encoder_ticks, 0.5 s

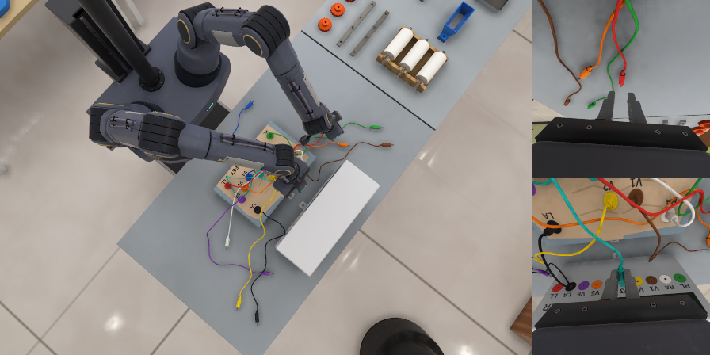R joints -31 54 -8 75 -29 46 44, 600 16 998, 33 -1 -94, 1 100 0, 11. L joints -16 51 -22 89 -47 43 109, 559 289 921, 15 45 -88, -95 31 -1, 22. Torso joints 576. Base. Camera 617 -150 2131, -10 11 -99, 78 63 -1
1690,2667,1957,2896,1722,2568,2544,11,1869,2630,1801,3066,1511,2541,3292,22,576,0,0,2048

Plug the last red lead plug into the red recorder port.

1702,2709,1955,2883,1718,2535,2541,0,1869,2630,1801,3066,1511,2542,3292,22,576,0,0,2048
